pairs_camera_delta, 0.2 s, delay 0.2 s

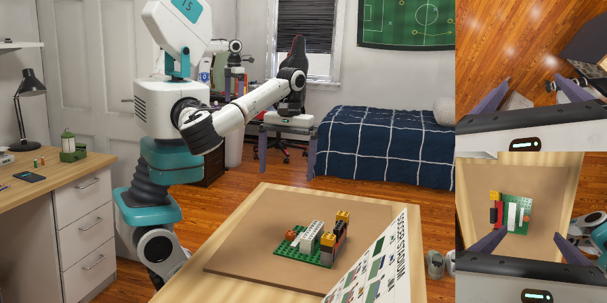R 163 58 1211, -1 96 28, -89 -14 43, 128. L 30 -242 2069, -1 96 28, 41 26 -87, 128. Base. Camera 610, 1 -96 -28

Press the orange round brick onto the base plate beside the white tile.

done
